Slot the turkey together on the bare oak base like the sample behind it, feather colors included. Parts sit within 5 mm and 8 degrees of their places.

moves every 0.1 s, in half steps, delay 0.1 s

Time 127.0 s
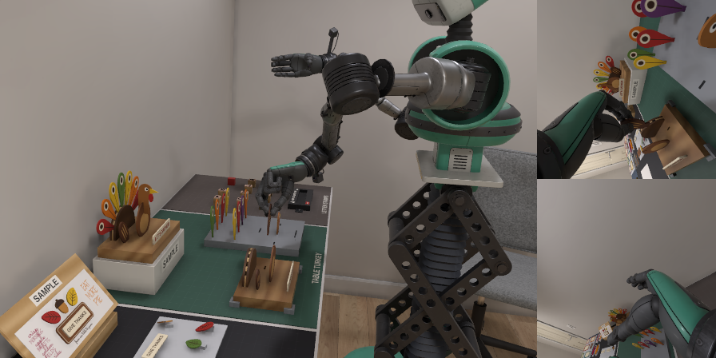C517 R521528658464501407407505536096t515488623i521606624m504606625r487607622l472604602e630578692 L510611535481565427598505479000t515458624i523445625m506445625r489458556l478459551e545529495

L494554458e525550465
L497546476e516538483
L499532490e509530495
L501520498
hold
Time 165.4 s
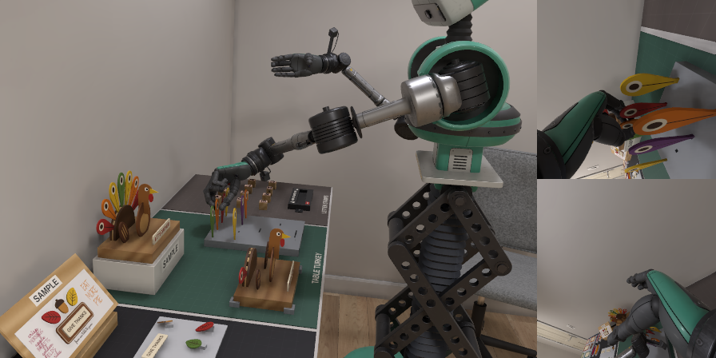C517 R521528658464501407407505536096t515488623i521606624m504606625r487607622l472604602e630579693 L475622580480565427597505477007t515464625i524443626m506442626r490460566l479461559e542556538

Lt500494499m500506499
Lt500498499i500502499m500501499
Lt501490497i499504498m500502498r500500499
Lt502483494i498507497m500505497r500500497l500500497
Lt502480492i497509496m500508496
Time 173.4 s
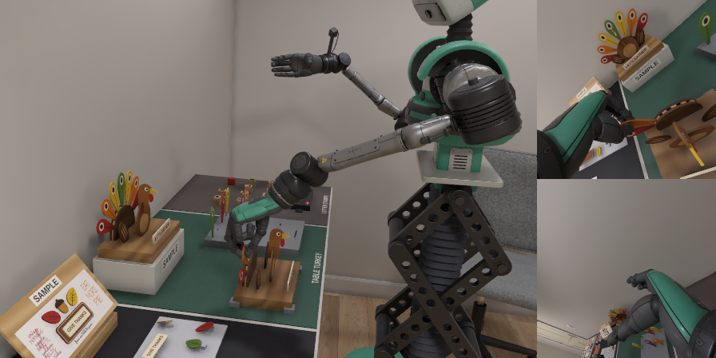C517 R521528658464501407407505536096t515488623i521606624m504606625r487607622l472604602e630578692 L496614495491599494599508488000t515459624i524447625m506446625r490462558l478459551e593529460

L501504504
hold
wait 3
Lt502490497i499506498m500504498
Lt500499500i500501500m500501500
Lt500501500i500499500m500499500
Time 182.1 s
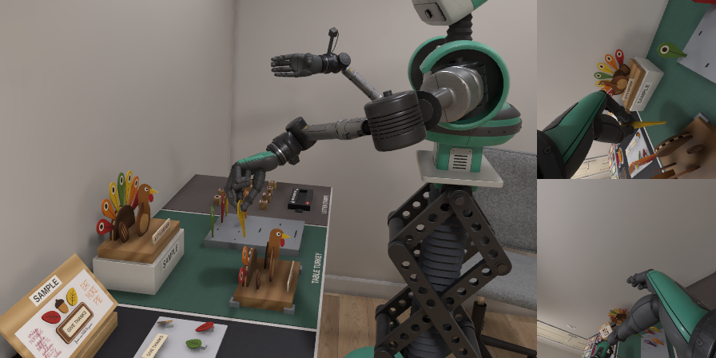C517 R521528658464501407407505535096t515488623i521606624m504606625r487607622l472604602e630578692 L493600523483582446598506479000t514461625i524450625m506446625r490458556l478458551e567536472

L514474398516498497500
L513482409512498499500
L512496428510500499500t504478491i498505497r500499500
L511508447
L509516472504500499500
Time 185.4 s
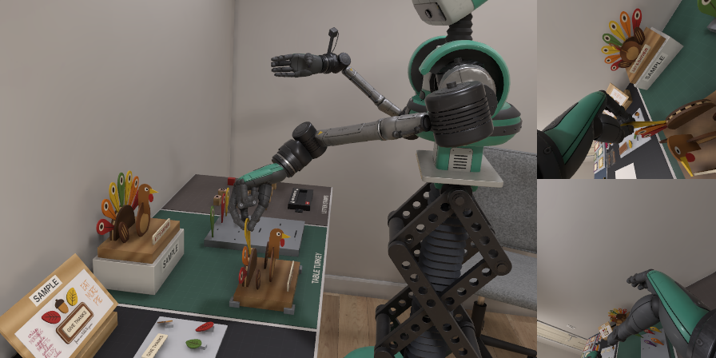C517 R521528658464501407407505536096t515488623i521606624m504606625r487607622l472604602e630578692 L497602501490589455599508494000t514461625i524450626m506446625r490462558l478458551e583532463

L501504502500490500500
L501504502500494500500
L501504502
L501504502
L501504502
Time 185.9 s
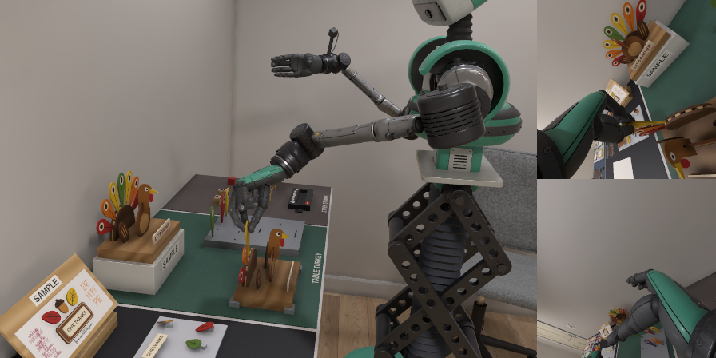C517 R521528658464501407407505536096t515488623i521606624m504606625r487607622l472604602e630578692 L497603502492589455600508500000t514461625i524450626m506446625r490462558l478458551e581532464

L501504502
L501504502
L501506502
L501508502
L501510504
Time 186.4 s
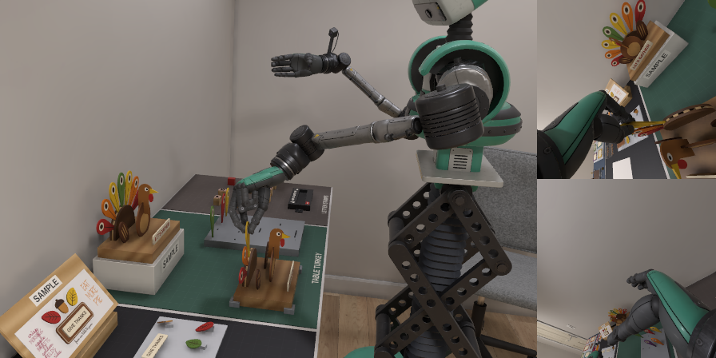C517 R521528658464501407407505536096t515488623i521606624m504606625r487607622l472604602e630578692 L497604502492589455600509500000t514460625i524450626m506446625r490462558l478458551e580533464

L501512504
L501514504
L502514506
L502514506
L502512506
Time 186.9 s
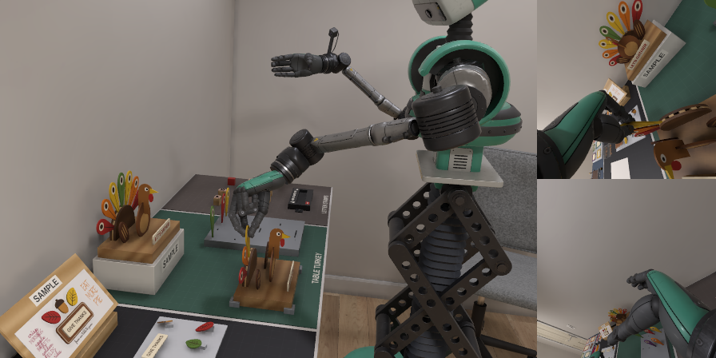C517 R521528658464501407407505536096t515488623i521606624m504606625r487607622l472604602e630578692 L497607503492589455600509500000t514460625i524450626m506446625r490462558l478458551e579534465

L501512504
L501510504
hold
hold
hold
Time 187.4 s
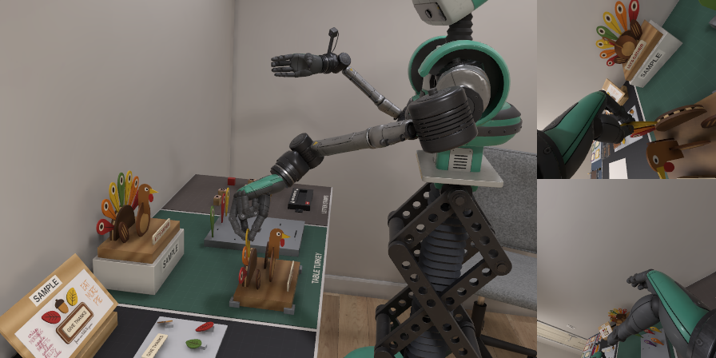C517 R521528658464501407407505536096t515488623i521606624m504606625r487607622l472604602e630578692 L497608504492589455600509500000t514460625i524450626m506446625r490462558l478458551e578534465

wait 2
Lt503488496m500504498
Lt500499500i500501500m500501500
Lt500501500i500499501m500499500
Lt500501500i500498501m500498500
Lt501501500i500497501m500497500
Lt501502500i500496501m500497500
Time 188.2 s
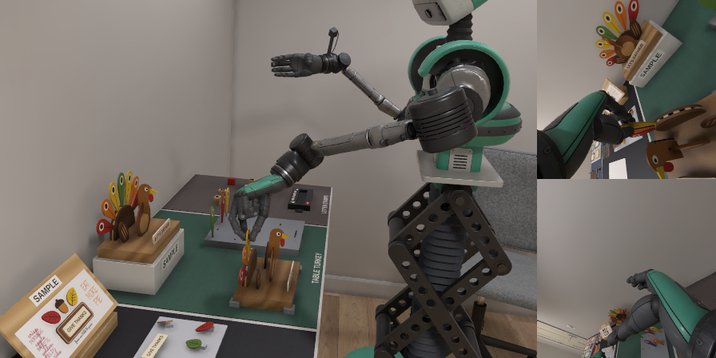C517 R521528658464501407407505536096t515488623i521606624m504606625r487607622l472604602e630578692 L497609504492589455600508500003t513463625i524448626m507444625r490462558l478458551e578534465

L500500500t501506499i500487501m500493500r500500502l500501501
Lt501505499i500491499m500495500r500499505l501502505
Lt501503499m500498500l500502504
Li500499498r500500503l501502504
Lr500500502l500501504
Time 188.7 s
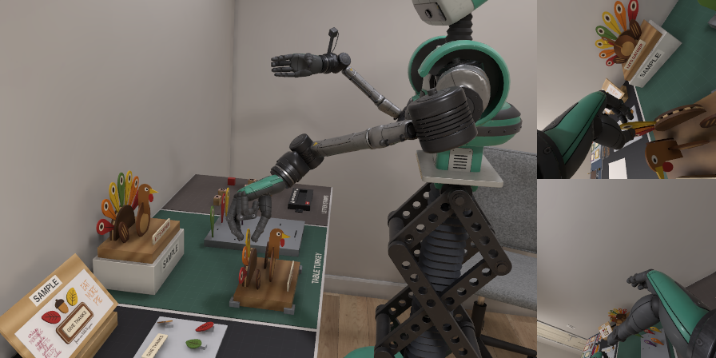C517 R521528658464501407407505536096t515488623i521606624m504606625r487607622l472604602e630578692 L497609504492589455600508500015t515468624i524438626m506439625r490461563l478460555e578534465

Lr500500502
Ll500500503
Lr500499501
L501492502r500499501
L502478506r500499501
L501462516
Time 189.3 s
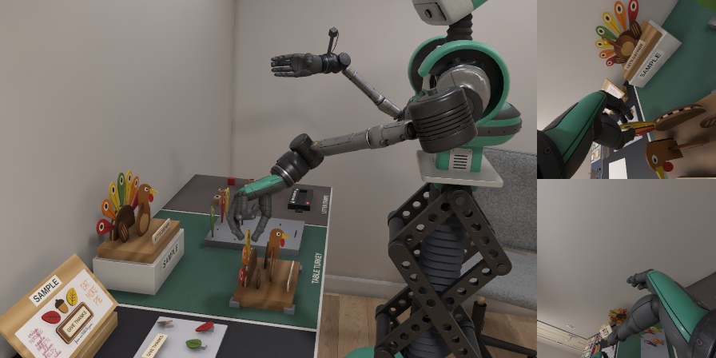C517 R521528658464501407407505536096t515488623i521606624m504606625r487607622l472604602e630578692 L497608504492589455600508500014t515468624i524438625m506439625r490460565l478461559e579534465

L496448530498502499500
L486452552493504498500
L473474579489506499500e429508542
L462496597485508498500e406514563
L458504604481510499500
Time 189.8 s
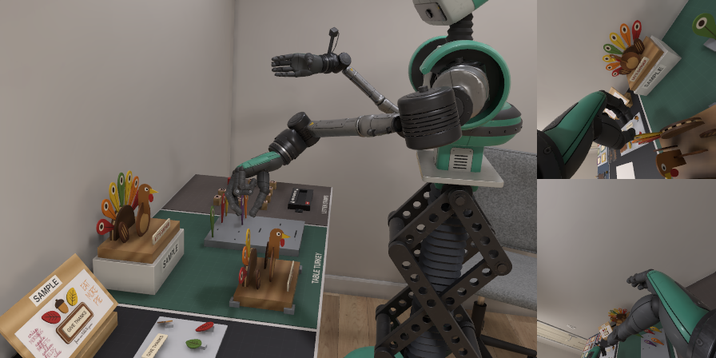C517 R521528658464501407407505536096t515488623i521606624m504606625r487607622l472604602e630578692 L494598518491586450600508495014t515468624i524438625m506439625r490460566l478461559e565535473

L458512606479510498500
L460514604479510498500
L462516603479512500500
L462516603480512502500e442516607
L463516599482512501500e452510606
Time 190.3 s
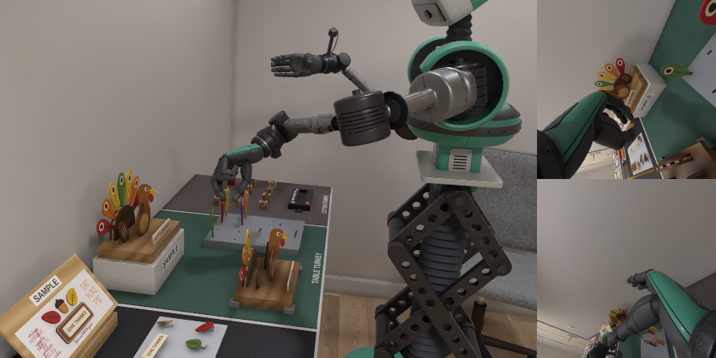C517 R521528658464501407407505536096t515488623i521606624m504606625r487607622l472604602e630578693 L482601546487575435599504485014t515468624i524438625m506439625r490460566l478461559e545542500

L464518590484510501500
L472526575488508501500
L477528557492506502500
L484526538494504502500
L494524521
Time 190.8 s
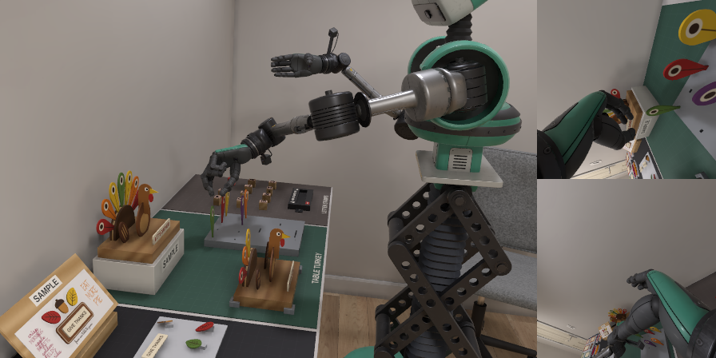C517 R521528658464501407407505536096t515488623i521606624m504606625r487607622l472604602e630578692 L474607566482566427597503478014t515468624i524438625m506439625r490460566l478461559e539546522

L498518509498502501500
L499508502
hold
L499500498
hold
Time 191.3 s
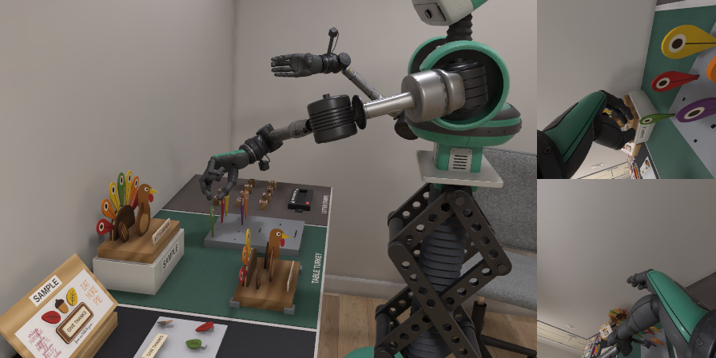C517 R521528658464501407407505536096t515488623i521606624m504606625r487607622l472604602e630578692 L474610568481565426597502477014t515468624i524438625m506439625r490460566l478461559e539548524

hold
hold
L498514499501500502500
L497530497501500504500
L497542497
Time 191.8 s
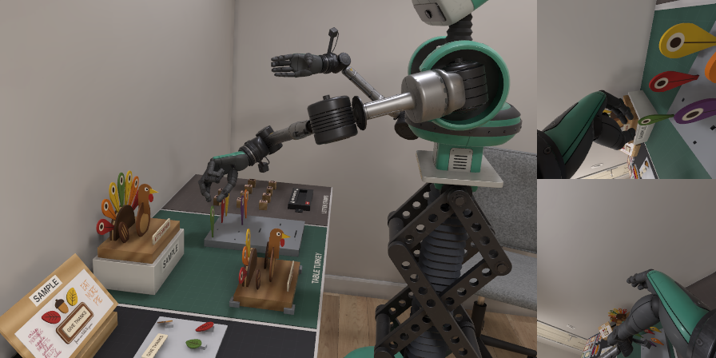C517 R521528658464501407407505536096t515488623i521606624m504606625r487607622l472604602e630578692 L473613568480565427597504477014t515468624i524438625m506439625r490460566l478461559e540549524

L498542499501500502500
L500536500
L500524500
L502512499
L502504499
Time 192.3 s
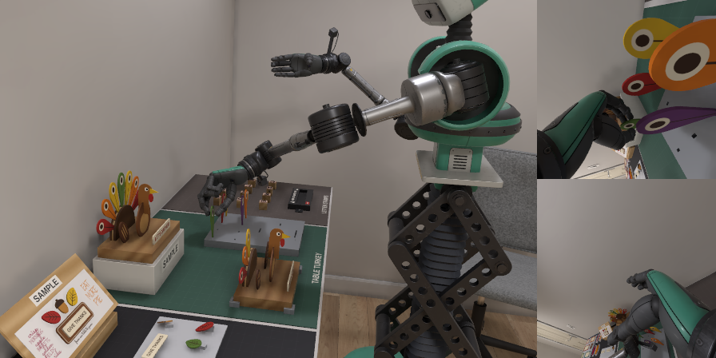C517 R521528658464501407407505536096t515488623i521606624m504606625r487607622l472604602e630578692 L473622567480565427597504477014t515468624i524438625m506439625r490460566l478461559e541554527

hold
hold
Lt500497500i500504500m500504500
hold
Lt500497500i500504500m500505500
Lt500497500i500504500m500505500
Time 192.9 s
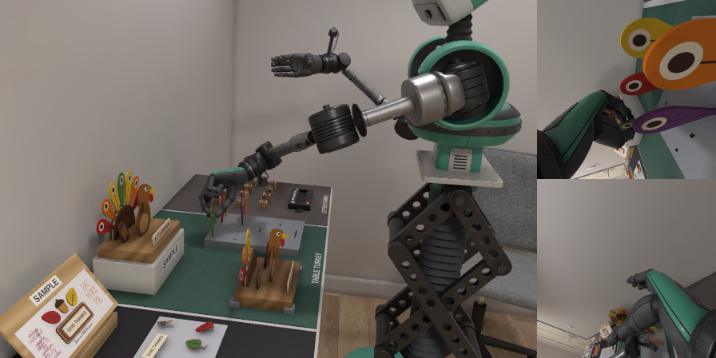C517 R521528658464501407407505536096t515488623i521606624m504606625r487607622l472604602e630578692 L473622567480565427597505477008t515465624i524442625m506443625r490460566l478461559e541554527

Lt500497500i500504500m500505500
Lt500497500i500504500m500505500
Lt500497500i500504500
Lt500498500i500501500m500501500
Lt501491497i499503498m499504497r500500498l501500499
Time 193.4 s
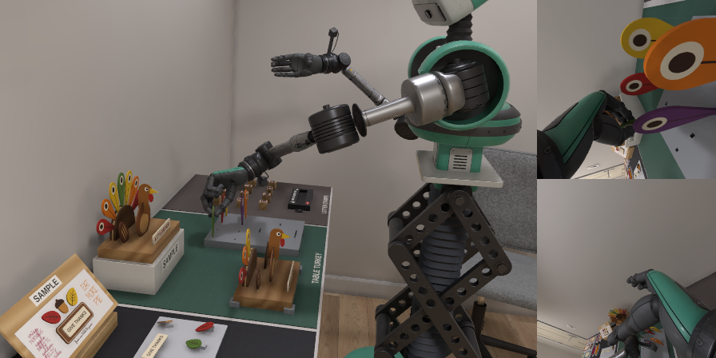C517 R521528658464501407407505536096t515488623i521606624m504606625r487607622l472604602e630578692 L473622567480565427597505477001t515463625i524447626m507448626r490460566l478461559e541554527

Lt502484494i498506497m499507496r500500497l501500497
Lt502483493i498507497m499508495r500500497
Lt502483493i498508497m499509495r500500497l501500497
Lt501484494r500500497
Lr500500497l500499498
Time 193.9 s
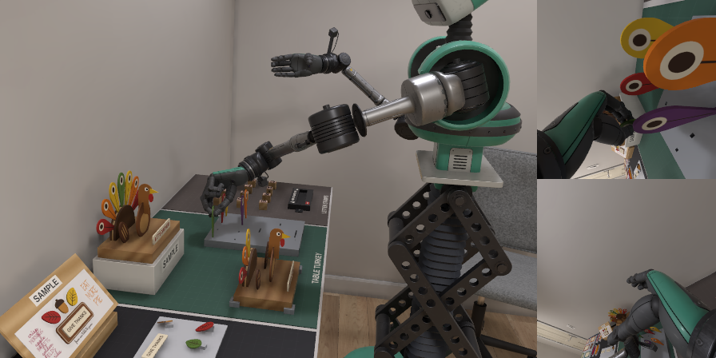C517 R521528658464501407407505536096t515488623i521606624m504606625r487607622l472604602e630578692 L473622567480565427597504477000t515461624i523447625m506448625r490460561l479461556e541554527

Lm500509496r500500497l500500498
hold
Lr500499497l500499498
hold
L500492500
L500478500r499499499l500499499e494482493
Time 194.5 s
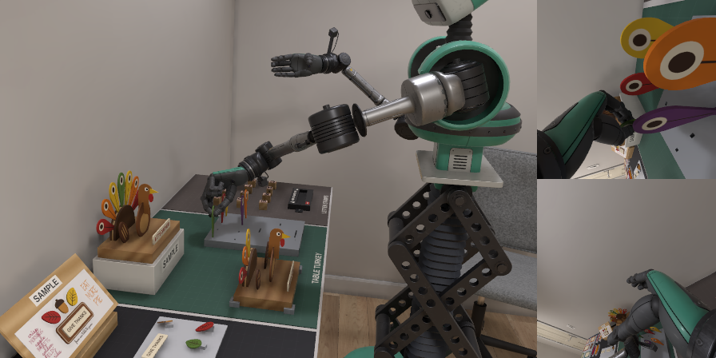C517 R521528658464501407407505536096t515488623i521606624m504606625r487607622l472604602e630579692 L473622567480565427597504477000t515461624i523447625m507449625r490459557l479460552e541553527

L504462493
L511454480
L520450463502500499500i499507497r500498499l500499499
L530450441
L538454424
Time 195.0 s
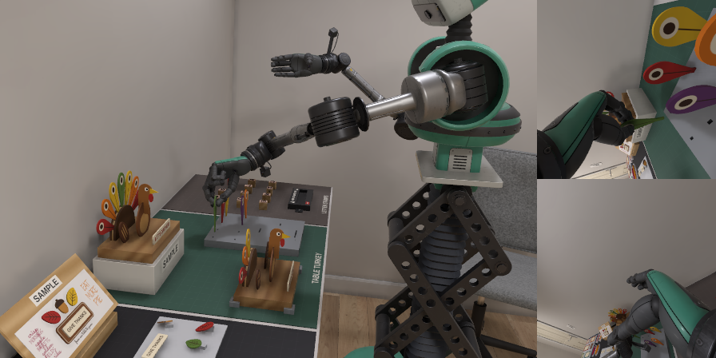C517 R521528658465501407407505535096t515488623i521606624m504606625r487607622l472604602e630579693 L476611562479566427597505476000t515461624i524448625m507449625r490458556l478458551e541546514

L541458415
L543462412500498500500e532470411
L545464412e539468413
L545466412e548472415
L545468412e555476419
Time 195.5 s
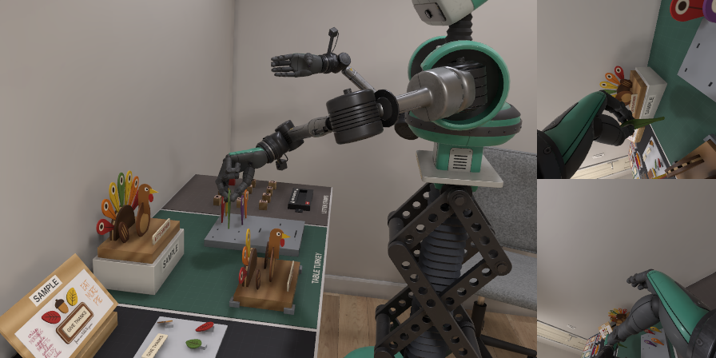C517 R521528658464501407407505535096t515488623i521606624m504606625r487607622l472604602e630578692 L486601541479566428597506477000t515461624i524448625m507449625r490457556l478458551e548540494

L542470417e559476426
L538478424
L533492436
L526506448
L517514466
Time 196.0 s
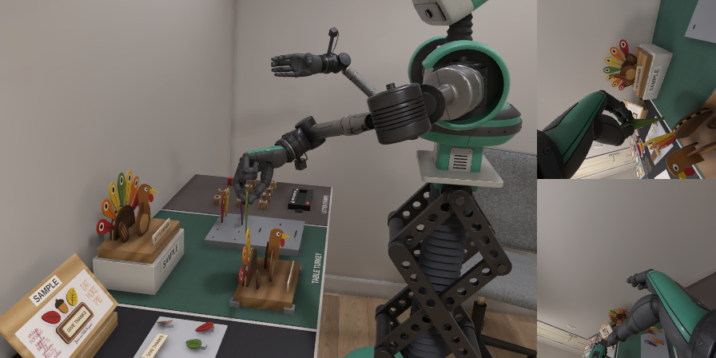C517 R521528658465501407407505535096t515488623i521606624m504606625r487607622l472604602e630578692 L497594518479566428597506477000t515461624i524448625m507449625r490457556l478458551e566534473

L508518485
L503516497
L500508500
Lt502483494i498506498m498509495
hold
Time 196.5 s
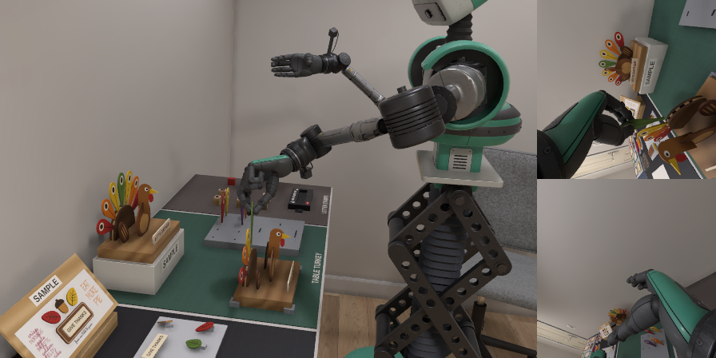C517 R521528658464501407407505536096t515488623i521606624m504606625r487607622l472604602e630578692 L499598515479565427597505477000t515461624i524448625m507449625r490457556l478458551e567535472

hold
Lr500502501
Lt501484494
Lr500502501
Lr500502501
hold
Lr500502501
hold
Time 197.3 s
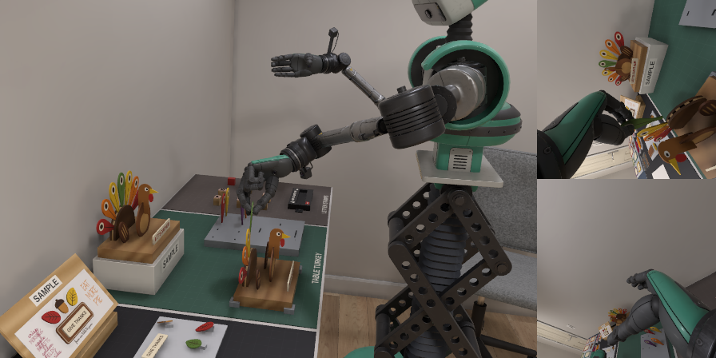C517 R521528658464501407407505536096t515488623i521606624m504606625r487607622l472604602e630578692 L499598515479565427597505477000t515461624i524447625m506449625r490461558l478458551e567535472

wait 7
L500500500
L502504499499506498500
L502506499499510496500
L502506499499510496500
L502506499499510496500
L502506499500510494500
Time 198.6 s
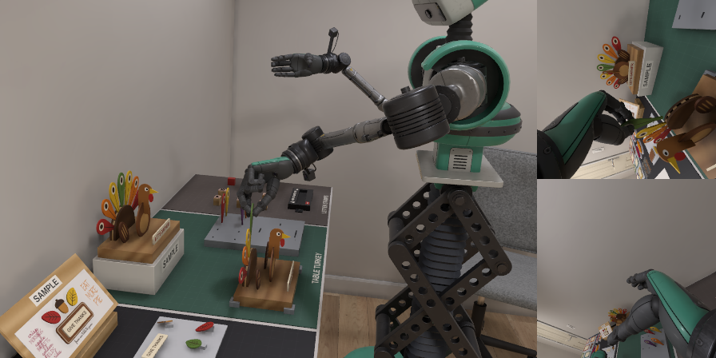C517 R521528658464501407407505536096t515488623i521606624m504606625r487607622l472604602e630578692 L499599515476565428595502470000t515461624i524447625m506449625r490461558l478458551e569535471

L501506498501508496500
L500504500
L502506499500502500500
L500504500
L500504500
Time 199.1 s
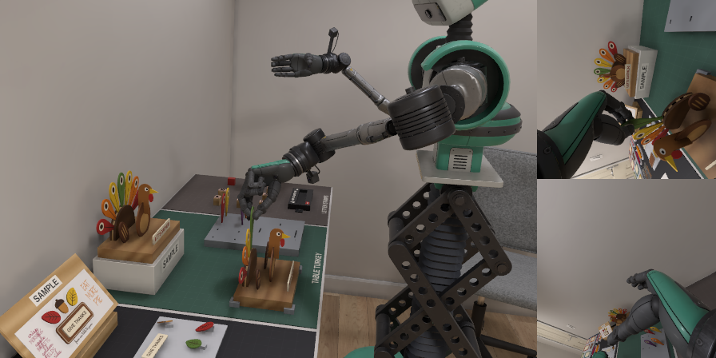C517 R521528658464501407407505536096t515488623i521606624m504606625r487607622l472604602e630578692 L499601515474566430594501466000t515461624i524447625m506449625r490461558l478458551e571535470

L500504500
L500504500
L500504500
L500506500
L500510500
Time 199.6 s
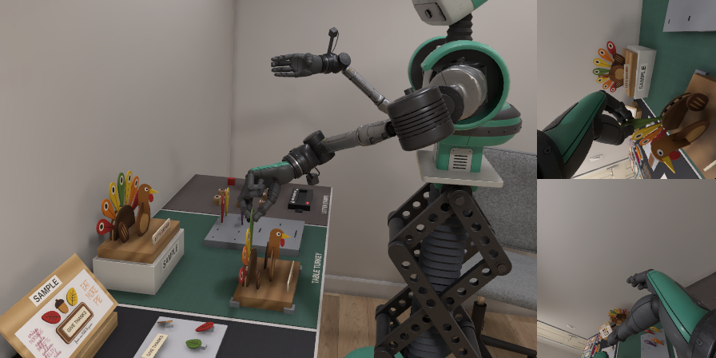C517 R521528658464501407407505536096t515488623i521606624m504606625r487607622l472604602e630578692 L499602515474566429594501466000t515461624i524447625m506449625r490461558l478458551e570535470

L500512500
L500512500
L502512499
L501514498
L499514498
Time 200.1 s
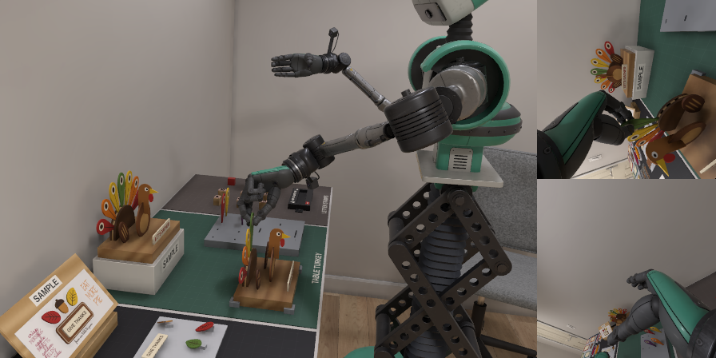C517 R521528658464501407407505536096t515488623i521606624m504606625r487607622l472604602e630578692 L499605515474566430594501466000t515461624i524447625m506449625r490461558l478458551e569536471

L500514500
L502510499
L501506498
hold
hold
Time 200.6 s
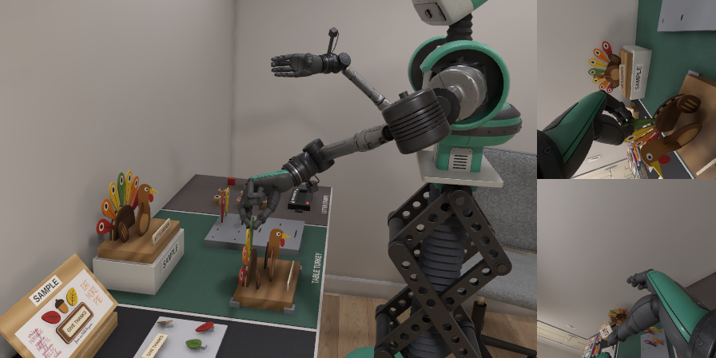C517 R521528658464501407407505536096t515488623i521606624m504606625r487607622l472604602e630578692 L499607515474566430594501466000t515461624i524447625m506449625r490461558l478458551e569537471

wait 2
Lt501491497i499504499m500505498
Lt500499500i500501500m500501500
L500502500t500501500i500499500m500499500
Lt500501500i500498500m500498500
Lt500501500i500497500m500498500
Lt500502500i500497500m500497500
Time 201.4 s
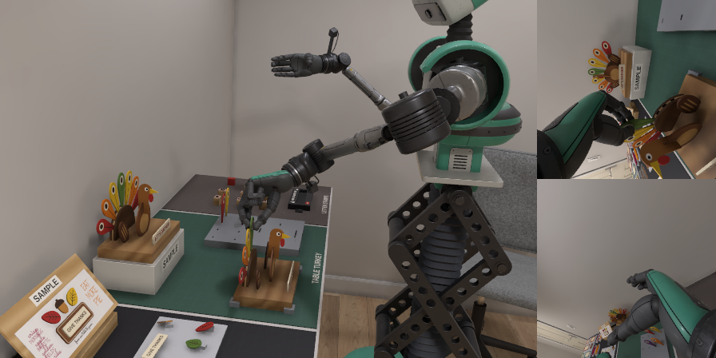C517 R521528658464501407407505536096t515488623i521606624m504606625r487607622l472604602e630578692 L499607515474566430594501466003t515463624i524445625m506446626r490461558l478458551e569537471

Lt500506500i500494500m500493500r500500502l500501501
Lt500505500m500493500r500499505l501502505
Lt500502500l500502504
Lr500500503l501502505
Lr500500502l500501504
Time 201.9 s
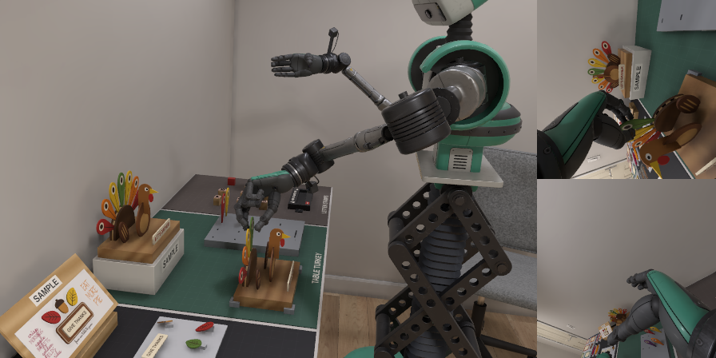C517 R521528658464501407407505536096t515488623i521606624m504606625r487607622l472604602e630578692 L499607515474566430594501466014t515468624i524439625m506439626r490461563l478460556e569537471

Lr500500502l501501504
Ll500500502
Lr500499501l500500501
L501494504r500499501
L506482513
L508468527
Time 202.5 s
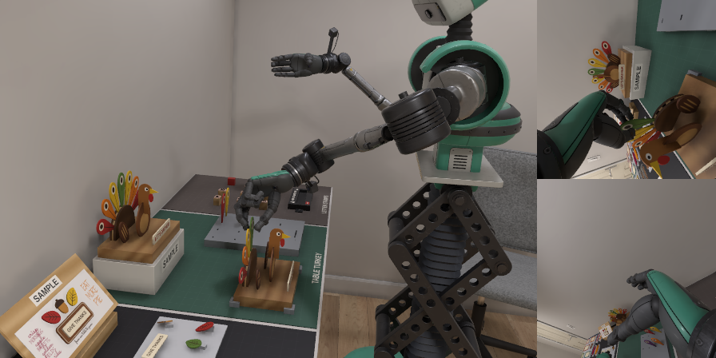C517 R521528658464501407407505536096t515488623i521606624m504606625r487607622l472604602e630578692 L499606516474566430594501466014t515467624i524439626m506439626r490460565l478461559e569537471

L506458542e477492515
L500460563502498499500e459492529
L490474584506496498500
L480490600508496500500
L475500605509496502500
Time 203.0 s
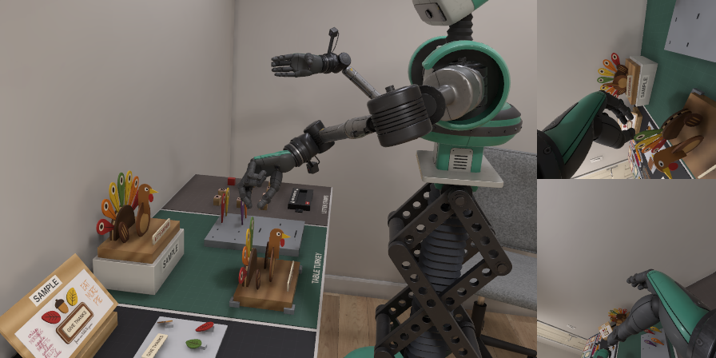C517 R521528658464501407407505536096t515488623i521606624m504606625r487607622l472604602e630578692 L499598532476568431595501468014t515467624i524439626m506439626r490460566l478461559e557537481

L472504604511496501500e437516583
L472506602513496500500e446514585
L472506602513496500500e455516586
L472508602513496500500e463518586
L472508602513496500500e470518588
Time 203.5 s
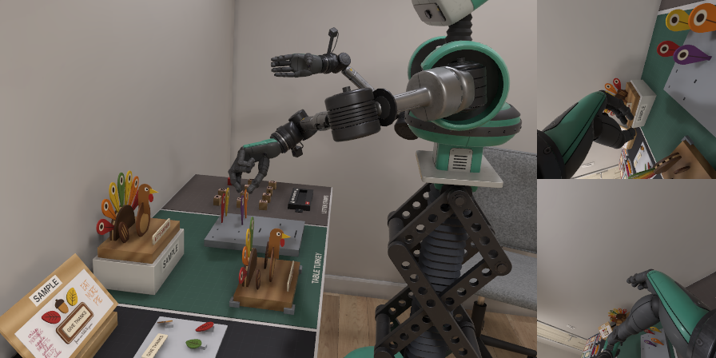C517 R521528658464501407407505536096t515488623i521606624m504606625r487607622l472604602e630578692 L492600560479575437596504472014t515467624i524439626m506439626r490460566l478461559e542541505

L472508602513496502500e476518588
L471508600511498503500e482516589
L471510600511498503500e489516591
L472510596511496501500e496514591
L476514587509498502500e502512585
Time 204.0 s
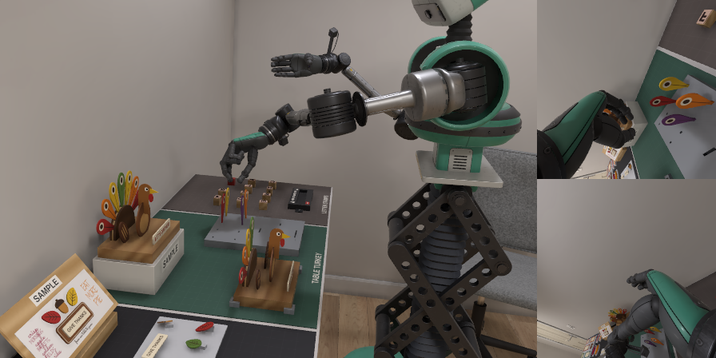C517 R521528658464501407407505536096t515488623i521606624m504606625r487607622l472604602e630579693 L484603588481581445597508477014t515467624i524439626m506439626r490460566l478461559e538546530

L480520573507500502500
L485522556507500502500
L490524536
L493522519502500501500
L496518507
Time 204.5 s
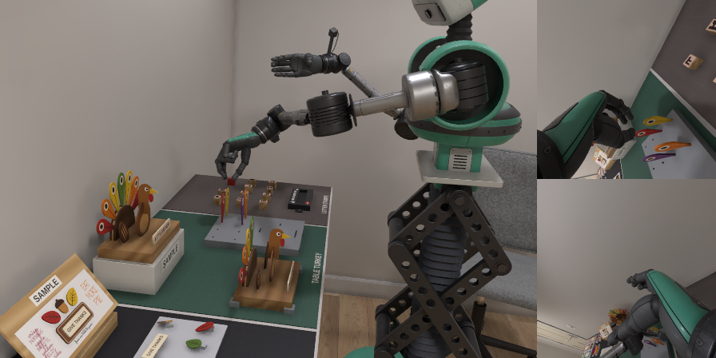C517 R521528658464501407407505536096t515488623i521606624m504606625r487607622l472604602e630578692 L480608605481584448597509479014t515467624i524439626m506439626r490460566l478461559e541549545

hold
hold
hold
hold
hold
L500514500499500498500
